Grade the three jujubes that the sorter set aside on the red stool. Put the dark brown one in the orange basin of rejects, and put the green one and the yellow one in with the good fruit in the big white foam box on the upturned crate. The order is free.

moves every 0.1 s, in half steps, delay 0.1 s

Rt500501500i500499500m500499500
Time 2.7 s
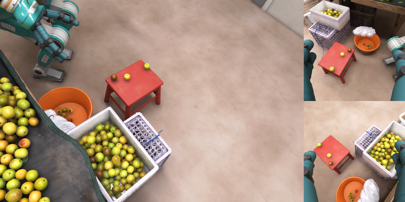C559 R454620373574568496492503400126t500425646i512574647m488574647e341603366 L498624497467552421409505541126t500575645i512426647m488426647e473638584

R508512503t500509500i500491500m500491500
R521530507500498497500t500512500i500488500m500488500
R537554515499494496500t500511500i500489500m500489500
R549574522499492493500t500508499i500490499m500490499
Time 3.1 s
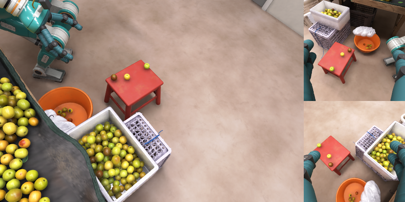C559 R457624374574567496493503400112t500435646i512564647m488564647e342604365 L498624497467552421409505541126t500575645i512426647m488426647e473638584

R556584526499490493500t500507500i500489500m500489500
R559586529499488493500t500506500i500489500m500489500
R559586535499488493500t500506500i500488500m500488500
R559588538500486494500t500507500i500489500m500489500
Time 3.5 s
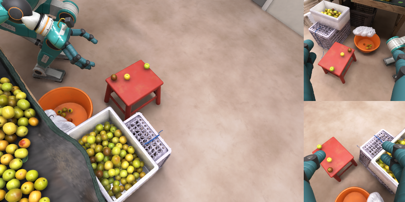C559 R471645382578562503502502400089t500444646i512550647m488550647e354609358 L498624497467552421409505541126t500575645i512426647m488426647e473638584

R556586541499486496500t500507500i500489500m500489500
R554586542497484494500t500508500i500495500m500495500
R554584548497482494500t500509500i500495500m500495500
R553584549499482496500t500509500i500497500m500497500e582530484
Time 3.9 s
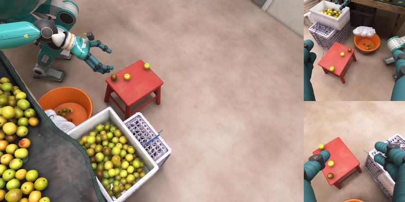C559 R482661390580559511513501401073t500451646i512541647m488541647e366615354 L498624497467552421409505541126t500575645i512426647m488426647e473638584

R553582552497482497500t500499500i500499500m500499500e585530487
R550582555497480497500t500507499i500491499m500491499e585542496
R549580559497478497500t500504500i500499500m500499500e579550501
R549580562499476499500t500504500e578558508
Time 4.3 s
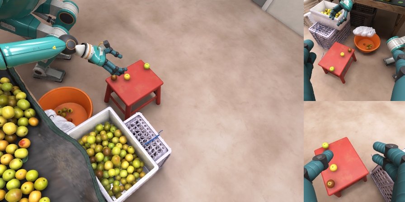C559 R494678402579557521527498404062t500457646i512536647m488536647e384623351 L498624497467552421409505541126t500575645i512426647m488426647e474638584

R548576564497476500500t500502500e576562515
R546576567496476499500e572566522
R544574571496474499500
R543574576496474499500
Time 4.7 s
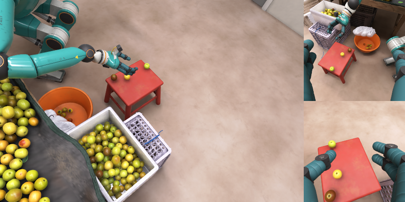C559 R504695416575556534544495410060t500460646i512538647m488538647e400637354 L498624497467552421409505541126t500575645i512426647m488426647e473638584

R543568576494476500500
R538566577494478500500
R537566578493480498500
R535568580493484498500
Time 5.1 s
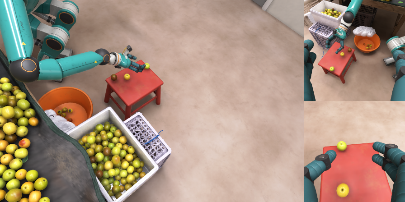C559 R513710433569557544559491420060t500461645i512538647m488538647e416649362 L498624497467552421409505541126t500575645i512426647m488426647e473638584

R533562574492494497500
R527558566493508496500e513584574
R518546547494514497500e493578568
R510530524497516497500e479562553
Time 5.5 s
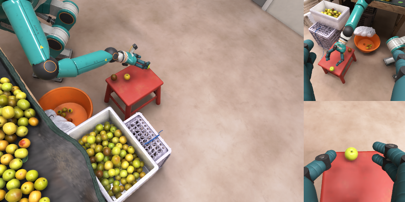C559 R520723448570558542560485421060t500461645i512538647m488538647e425664376 L498624497467552421409505541126t500575645i512426647m488426647e473638584

R506514506497514497500e481538532
Re491516514
R500500500
hold
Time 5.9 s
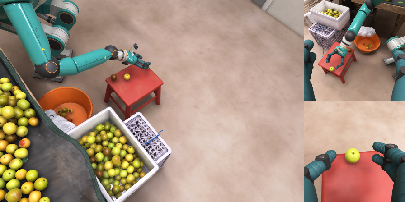C559 R521726450574557536554483417060t500461645i512538647m488538647e422673384 L498624497467552421409505541126t500575645i512426647m488426647e474638584

Rt500501500i500499500m500499500
R506514503t500505500i500495500m500495500
R514534509
R521546510t500505500i500495500m500495500
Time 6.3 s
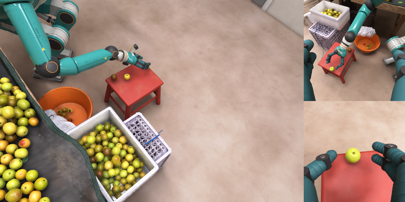C559 R522728450574557536554483417056t500463645i512536647m488536647e422673385 L498624497467552421409505541126t500575645i512426647m488426647e474638584

R521550510t500505500i500495500m500495500
R518542510t500505500i500495500m500495500
R513534507t500505500i500495500m500495500
R510520504t500505500i500494500m500494500
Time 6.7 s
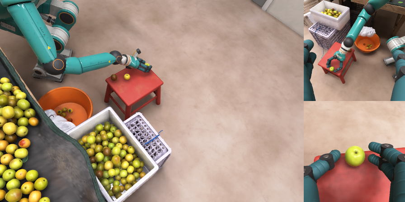C559 R526738452574557536554483417045t500469646i512531647m488531647e425677392 L498624497467552421409505541126t500575645i512426647m488426647e474638584

Rt500505500i500494500m500494500
Rt500505500i500494500m500494500
Rt500505500i500494500m500494500
Rt500505500i500494500m500494500
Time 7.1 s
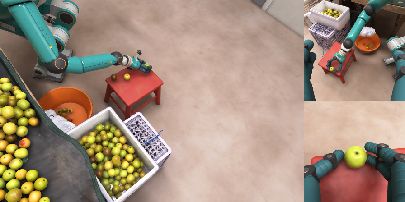C559 R527739453574557536554483417032t500474646i512524647m488524647e426678394 L498624497467552421409505541126t500575645i512426647m488426647e474638584

Rt500505500i500494500m500494500
Rt500500499i500494500m500499500
R500498500500502500500t500501499i500499499m500498499
R499492501501506499500t500505498i500497498m500495498
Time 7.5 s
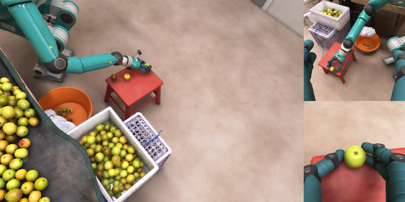C559 R527739453574557536553483417028t500476646i512519647m488522648e426678394 L498624497467552421409505541126t500575645i512426647m488426647e474638584

R497486503504512496500t500510498i500496498m500493498
R497478500506520494500i500495499m500493498
R496474496504528493500t500509498i500495499
R494470494504532493500m500492498e448538553
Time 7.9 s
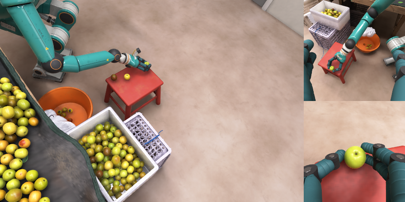C559 R527735453579554529543484411025t500478645i512519646m488521647e420682398 L498624497467552421409505541126t500575645i512426647m488426647e474638584

R492470491504532493500i500494498e450534557
R492470489504532493500t500509497e449532563
R489472486503534494500e454528567
R486472483503534494500
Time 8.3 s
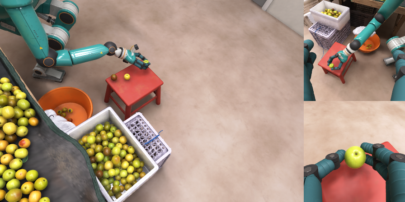C559 R525729450586550510520486403024t500478645i512518646m488521647e409690410 L498624497467552421409505541126t500575645i512426647m488426647e473638584

R486472480502532493500
R486474477500532494500
R486476477501530496500
R489484483501520499500
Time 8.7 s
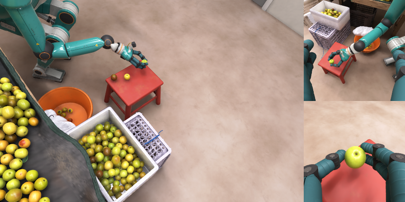C559 R522723445588546490496486401024t500478645i512518646m488521647e401693424 L498624497467552421409505541126t500575645i512426647m488426647e473638584

hold
R499498499499502499500
hold
hold
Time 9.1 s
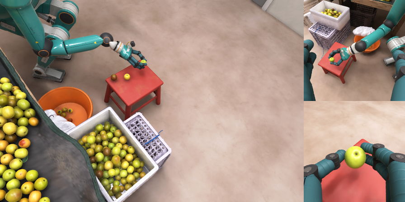C559 R521721443588545484489487401024t500478645i512518646m488521647e399694429 L498624497467552421409505541126t500575645i512426647m488426647e473638584

R499498499500502500500
R492488486501514499500
R485478470501526499500e490502532
R477470459501534499500e488500537
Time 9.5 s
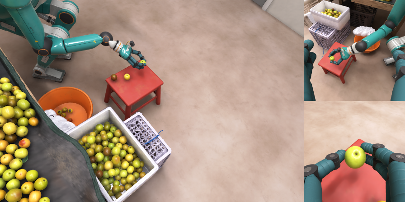C559 R520719441587545478482487402024t500478645i512518646m488521647e398694431 L498624497467552421409505541126t500575645i512426647m488426647e473638584

R473468449501538499500
R471466442503538500500
R471468436501538501500
R469466430503538503500
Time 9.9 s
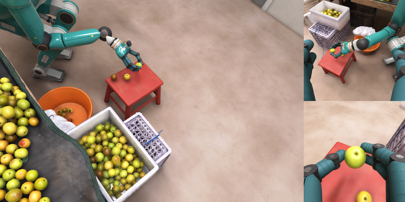C559 R514712429578545457457489411024t500478645i512518646m488521647e396694439 L498624497467552421409505541126t500575645i512426647m488426647e473638584

R466464424503538503500e508498517
R465464415504538504500e514498506
R465464409504536504500e517498500
R465466409506534503500e520500497
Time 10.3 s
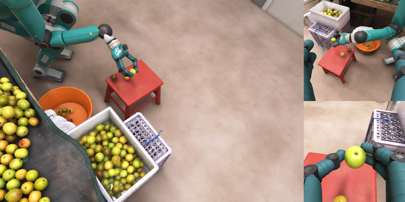C559 R506705411561549438434490426024t500478645i512518646m488521647e397693442 L498624497467552421409505541126t500575645i512426647m488426647e473638584

R465468406507532504500e524500490
R465470403508528506500e527500482
R465468403507526504500e529500475
R463472402507526504500e529500469
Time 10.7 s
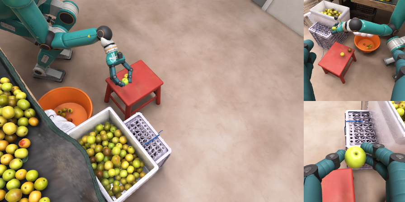C559 R496697387543555428418491444024t500478645i512518646m488521647e403693439 L498624497467552421409505541126t500575645i512426647m488426647e473638584

R466474402507524504500e532498464
R466476402507520504500e530496459
R466478405510518504500e530494454
R468482409508518503500e528494454
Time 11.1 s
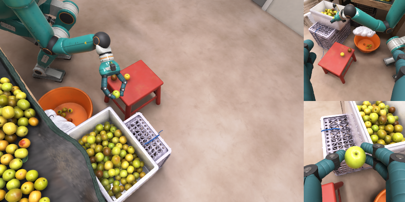C559 R488692365529561426410492457024t500478645i512518646m488521647e409693430 L498624497467552421409505541126t500575645i512426647m488426647e473638584

R474484425506514503500e522494459
R485492456504508501500
hold
R500500500
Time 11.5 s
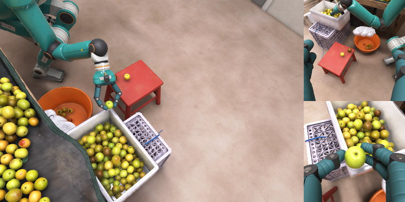C559 R484690355524564427407492463024t500478645i512518646m488521647e412692424 L498624497467552421409505541126t500575645i512426647m488426647e473638584

hold
R499500496
R489496472501504501500
R481492446504508501500
R480490439507510502500
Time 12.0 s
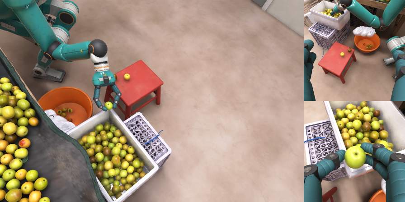C559 R483690353523564427407492464024t500478645i512518646m488521647e413691423 L498624497467552421409505541126t500575645i512426647m488426647e474638584

R481492446506508503500
R489496466503504500500
hold
R500500500
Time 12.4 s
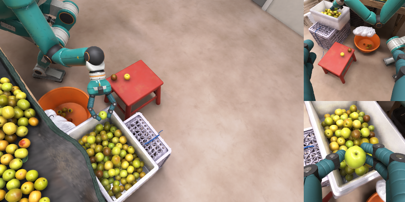C559 R480688342518567428405492469024t500478645i512518646m488521647e416690417 L498624497467552421409505541126t500575645i512426647m488426647e473638584

hold
R501502496
R509512472497496500500e496496479
R521522444497494500500e496492462
R528534423496492499500
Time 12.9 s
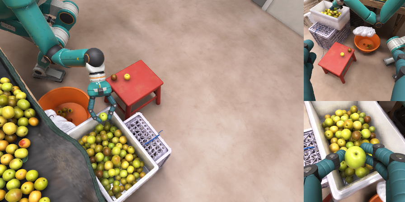C559 R481690337519566428406492468024t500478645i512518646m488521647e415689412 L498624497467552421409505541126t500575645i512426647m488426647e474638584

R534542414494488497500
R530550421494488497500
R525552431496490499500
R518552449496492499500
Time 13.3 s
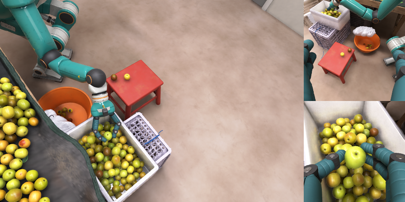C559 R487698322525564427408492462024t500478645i512518646m488521647e416687405 L498624497467552421409505541126t500575645i512426647m488426647e473638584

R513546468497492497500
R509538480497494497500
R506526489
R501514496m500491497
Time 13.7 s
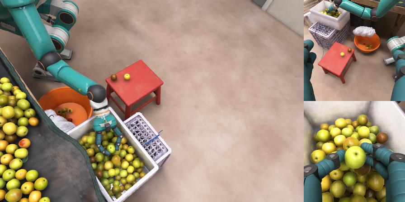C559 R490708313529562427410492457024t500478645i512518646m488521647e416685402 L498624497467552421409505541126t500575645i512426647m488426647e473638584

Rt500507498i500496499m500492498
Rt500506498i500497499m500493498
Rt500507498i500496499m500492498
Rt500506498m500493498
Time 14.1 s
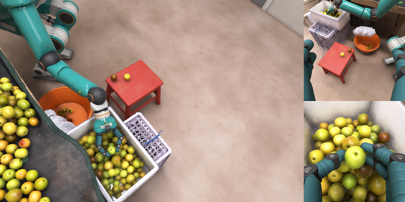C559 R491710313529562427410492457024t500478645i512518646m488521647e416685402 L498624497467552421409505541126t500575645i512426647m488426647e473638584

Rt500502499i500498499m500497499
Rt500499500i500501500m500501500
Rt500498500i500502500m500502500
Rt500497500i500503500m500503500
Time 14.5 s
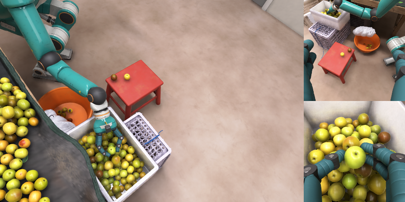C559 R491710313530562427410492457026t500477645i512519646m488521647e416685402 L498624497467552421409505541126t500575645i512426647m488426647e473638584

Rt500496500i500504500m500504500
Ri500504500m500504500
Rm500504500
Rm500503500
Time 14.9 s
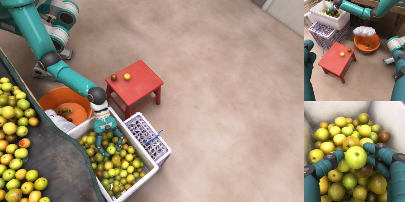C559 R491710313530562427410492457033t500473645i512523646m488525647e416685402 L498624497467552421409505541126t500575645i512426647m488426647e473638584

Rm500503500
hold
Rm500501500
Rm500499500
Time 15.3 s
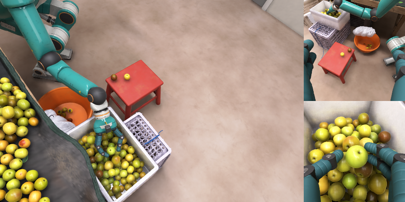C559 R491710313530562427410492457036t500473645i512524647m488528647e416685402 L498624497467552421409505541126t500575645i512426647m488426647e473638584

R500498500t500496500i500505500m500502500
R498484507500494500500t500495500i500506500
R495466518501488501500e473504492
R491450542500482503500t500498500e460508497
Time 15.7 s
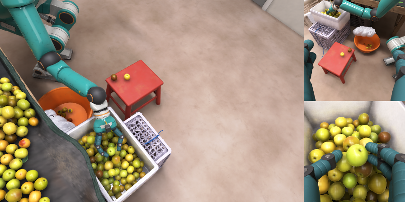C559 R491709313531562428411492456041t500470645i512527647m488529647e415685402 L498624497467552421409505541126t500575645i512426647m488426647e473638584

R490442565500476503500t500497500i500504500m500503500
R492448586501474501500t500493500i500508500m500508500
R493460596501474501500
R494474603501474501500e457516528
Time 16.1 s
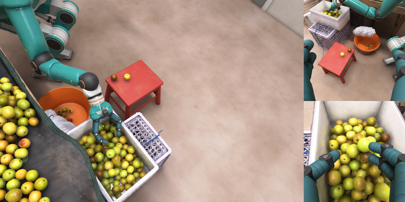C559 R489697327541562434419491442049t500466645i512532647m488532647e406688403 L498624497467552421409505541126t500575645i512426647m488426647e473638584

R494482606500476503500e459514529
R495492607500478503500e464514535
R498500607501478501500i500501500
R500508606501478501500
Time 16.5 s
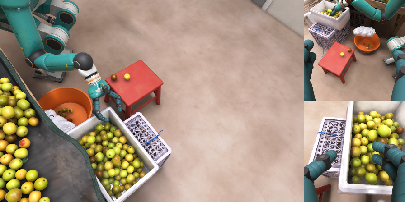C559 R488693353552564443433490427059t500461645i512537647m488538647e396692412 L498624497467552421409505541126t500575645i512426647m488426647e474638584

R500512606500478503500
R501518605500478503500e465506542
R501522605500478503500e464504540
R503528606500480500500e464502543
